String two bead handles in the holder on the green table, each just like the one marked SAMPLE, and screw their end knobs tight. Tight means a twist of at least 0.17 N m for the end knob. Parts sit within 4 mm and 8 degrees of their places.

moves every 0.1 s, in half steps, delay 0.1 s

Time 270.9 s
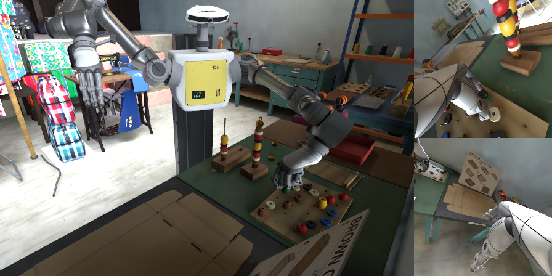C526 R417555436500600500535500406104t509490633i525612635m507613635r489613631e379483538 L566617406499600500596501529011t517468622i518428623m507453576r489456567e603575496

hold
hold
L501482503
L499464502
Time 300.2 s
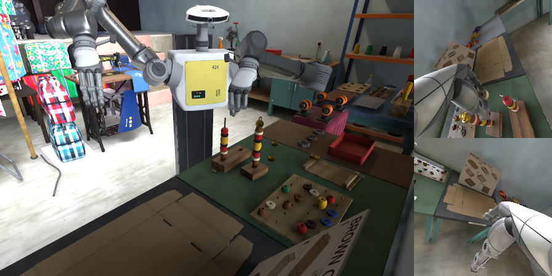C526 R417555436500600500535500406104t509490633i525612635m507613635r489613631e379483538 L525569441500600499535501594013t516469622i518429623m507453576r489456568e611550498

L492510512t499498500
Lt499498500
Lt499498500
L501498503t499498499
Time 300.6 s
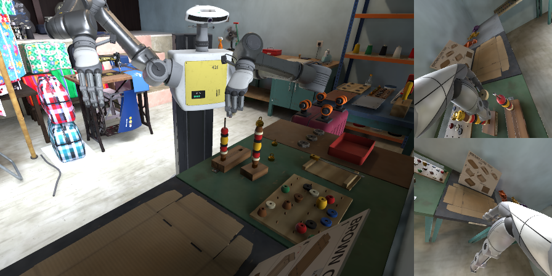C526 R417555435500600500535500406104t509490633i525612635m507613635r489613631e379483538 L523571443500600500535500594013t516470623i518429623m507453575r489456567e610551498

Lt499498499i500503500
Lt499497499
Lt499498499
Lt499497499
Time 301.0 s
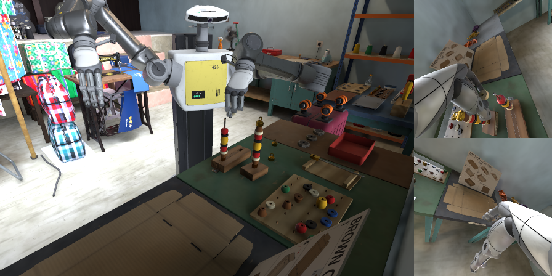C526 R417555436500600500535500406104t509490633i525612635m507613635r489613631e379483538 L523571443500600500535499594013t516469622i518429624m507453575r489456567e610551498

Lt499498499
L493498505t499498500
L485500508t499498500
L478506509t499497500
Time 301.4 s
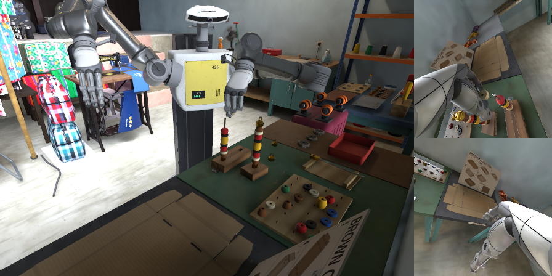C526 R417555436500600500535500406104t509490633i525612635m507613635r489613631e379483538 L523571443500600500535500594013t516470622i518429624m507453575r489456567e610551498

L477510511t499497499
L485512508t499497499
L496512505t499497499
L501508503t499498500
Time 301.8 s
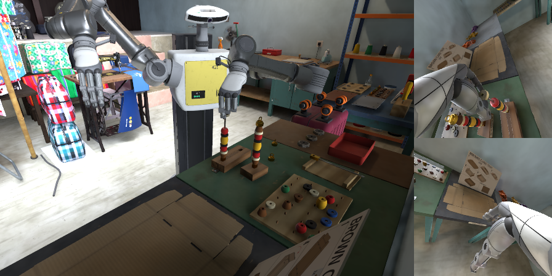C526 R416555436500600500535500406104t509490633i525612635m507613635r489613631e379483538 L518573444500600500535499594012t516469622i518429624m507453575r489456567e607552496

Lt499498500
Lt499498500
Lt499497499
Lt499497499
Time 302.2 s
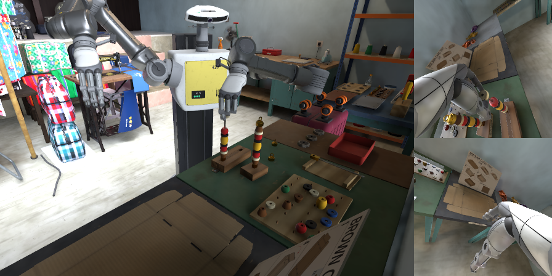C526 R417555436500600500535500406104t509490633i525612635m507613635r489613631e379483538 L518574444500600500535499594013t516470623i518429624m507453575r489456567e607553496

L501498503t499497499
Lt499497499
L501500503t499497499
L501502503t499497499
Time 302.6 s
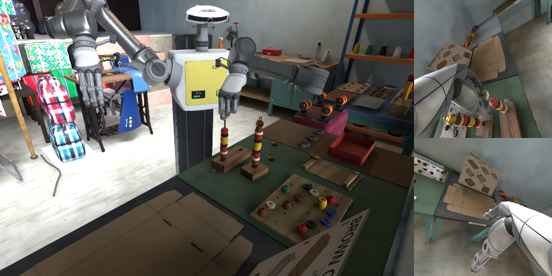C526 R417555436500600500535500406104t509490633i525612635m507613635r489613631e379483538 L518574444500600500535499594013t516470622i518429624m507453575r489456567e607553496

L501504503t499498500
L501506503t499498500
L501512503t499498500
L501518503t499497499
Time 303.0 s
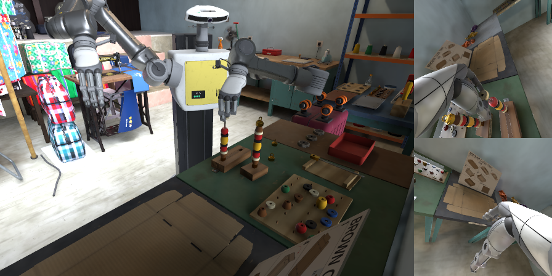C526 R417555436500600500535500406104t509490633i525612635m507613635r489613631e379483538 L518575444500600500535499594013t516470623i518429624m507453575r489456567e607553496

L501528503t499497499
L500536504t499497499
L501534503t499497499
L501524503t499497499
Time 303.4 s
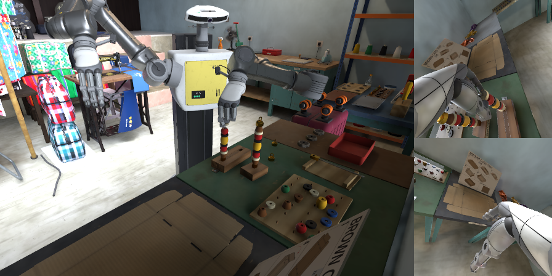C526 R417555436500600500535500406104t509490633i525612635m507613635r489613631e379483538 L518582444500600500535499594013t516470622i518429624m507453575r489456567e608557496

L503512504t499497500
Lt499498500
Lt499498500
Lt499497499
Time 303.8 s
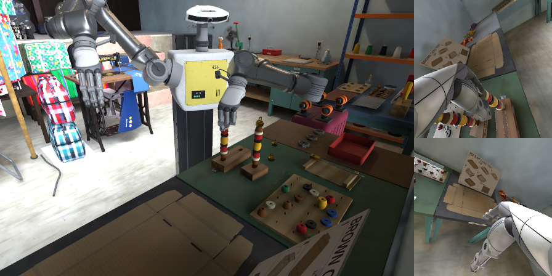C526 R417555436500600500535500406104t509490633i525612635m507613635r489613631e379483538 L518584444500600500535499594013t516470623i518429624m507453575r489456567e608560497

Lt499497499
Lt499500501i500497504
Lt496512510i498484511m500500501r500500501
Lt494528512i497468511m500500503r500501502
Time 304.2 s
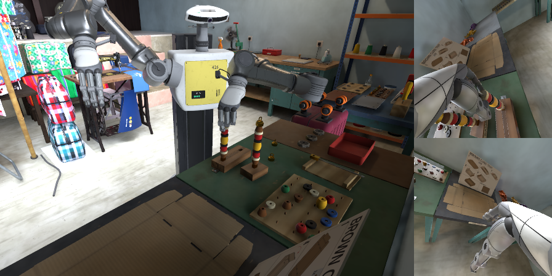C526 R417555436500600500535500406104t509490633i525612635m507613635r489613631e379483538 L518584444500600500535499594014t516470623i517427626m507453575r489456567e608560497

Lt493535509i499465506m499500504r500501504
Lt495529501i501478500m499500504
Lr500500503
Lt499507498i501496499m500500501
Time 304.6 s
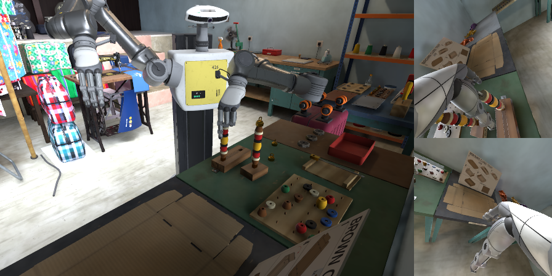C526 R417555436500600500535500406104t509490633i525612635m507613635r489613631e379483538 L518584444500600500535499594065t510503635i516391635m506453579r489457570e608560497

hold
L502498501t501497501i500505501
L512498497t501493501i500510501e510496507
L525498494t502489501i500512501e518496513
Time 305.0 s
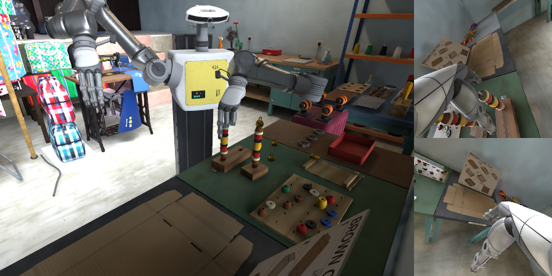C526 R417555436500600500535500406104t509490633i525612635m507613635r489613631e379483538 L519584444500600500535500594070t509509633i517391635m506453580r489456572e608560497

L536494489499498502500t502489500i500511500
L538492481501496503500t502491500i500510500
L533488458502494505500t502491500i500511500
L525490434500490509500t502491500i500511500
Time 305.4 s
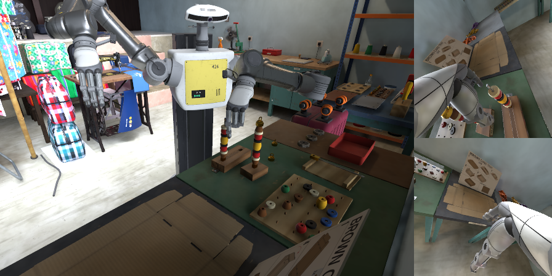C526 R417555436500600500535500406104t509490633i525612635m507613635r489613631e379482538 L525583440499600501534499594050t511495634i517406636m506453580r489456572e612559500

L517498408500488513500t502490500i500511500
L514508396500484513500t502490500i500511500
L521516390500484513500t502490500i500505500
L532522396499484515500t501492500i499504500
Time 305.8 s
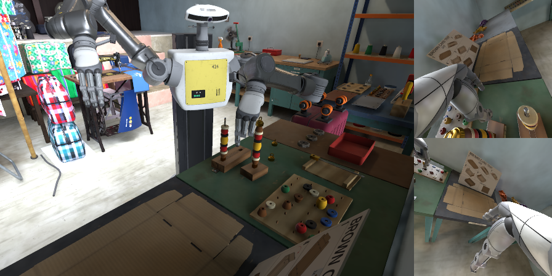C526 R417555435500600500535500406104t509490633i525612635m507613635r489613631e379482538 L529584421490600502525500597031t513484634i517420636m506453580r489456572e609560497

L550528404499484515500t500502500i500503500
L566532412499482515500t499502499i500506499m500500498r500500498
L580534425499482515500t500501500i500501500m500500501r501500500
L591534439498484514500t501495500m500500501e511520510
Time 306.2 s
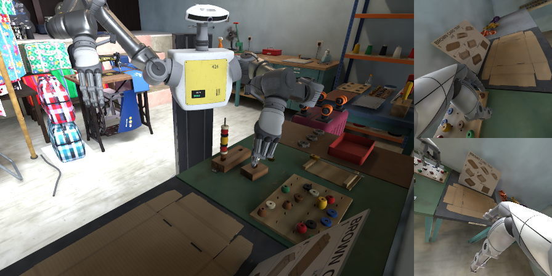C526 R417555436500600500535500406104t509490633i525612635m507613635r489613631e379482538 L539590401480598503514500599027t513482634i517424635m506453579r489456571e604564495

L602538453498484514500r500500501
L605542466500482513500t500498500i500502500m500500499
L592548475500484513500t500498499i500504499m500500498r500500498
L576552481499486511500t500499500i499500500m500499500r500501500
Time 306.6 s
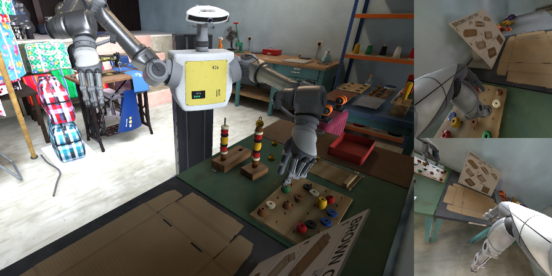C526 R417555436500600500535500406104t509490633i525612635m507613635r489613631e379483538 L556597392471596501504500600023t514477634i516422636m507453580r489456571e607569497

L551544487498490508500m500500501r500500501
L526530492500494504500i500498500r500500501
L510516498499496502500
hold
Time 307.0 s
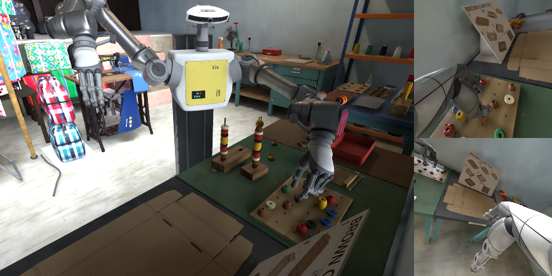C526 R417555435500600500535500406104t509490633i525612635m507613635r489613631e379483538 L567606388464593499497500600022t514476634i516422635m507453580r489457572e608574499

hold
L500496504500500500500
hold
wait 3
L495502502
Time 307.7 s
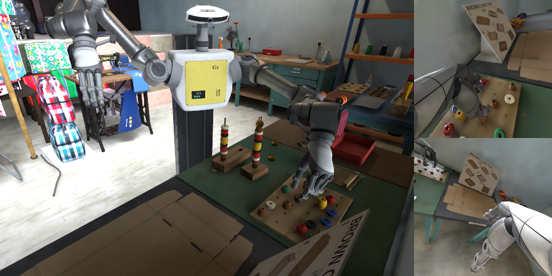C526 R417555436500600500535500406104t509490633i525612635m507613635r489613631e379483538 L567607388464593499496500600022t514476634i517423635m507453580r489457571e608574500

L486506502
L478520500
L475530501
L483536503
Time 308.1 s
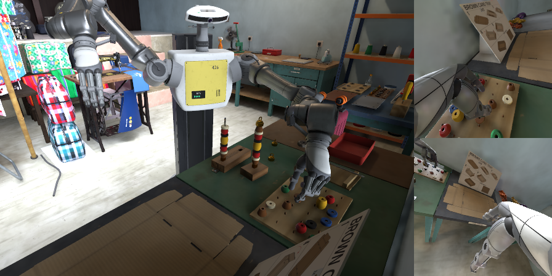C526 R417555436500600500535500406104t509490633i525612635m507613635r489613631e379483538 L565609388464593498496500600022t514476634i517423635m507453580r489457571e607576499

L495532502
L501524503
L501518503
hold
